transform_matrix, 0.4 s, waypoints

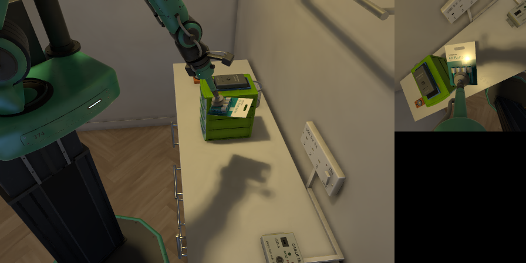R 260 449 1066, 16 36 -92, 30 -91 -30, 0. Camera 659 -143 1610, -46 56 -69, 77 63 -1
matrix: 0.942 0.295 0.162 0.260 0.222 -0.906 0.361 0.449 0.254 -0.304 -0.918 1.066; gripper: 0.000

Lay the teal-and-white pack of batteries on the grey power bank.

matrix: 0.813 0.583 -0.005 0.193 0.560 -0.778 0.285 0.532 0.162 -0.235 -0.958 1.097
